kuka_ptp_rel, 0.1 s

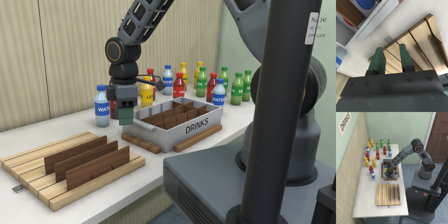R joints -27 27 114 -1 39 -54, 432 188 102, 1 0 -100, -99 15 -1, 32. Torso joints 503. Base. Camera -290 445 388, 83 -45 -33, -47 -88 4

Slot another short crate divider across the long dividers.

PTP_REL {A1 -2.52, A2 0.57, A3 -0.91, A4 0.62, A5 0.24, A6 -1.95}
